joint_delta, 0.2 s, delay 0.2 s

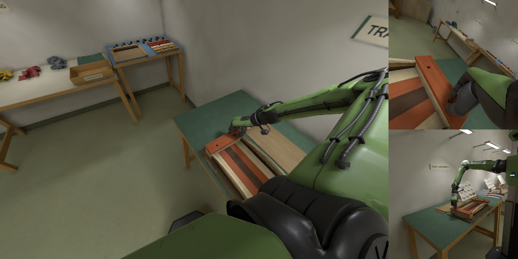R joints -50 108 98 17 79, 424 -399 86, 1 4 -100, 79 62 3, 10, tips 15 28 124, 15 63 126, 6 43 72, -10 40 66. Torso joints 771. Base. Head -23 52. Camera 119 -29 660, 57 -24 -78, -39 -92 0

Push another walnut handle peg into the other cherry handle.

R501499500500499501t499500500i500500500m500501502r500500499 T523 B500500500
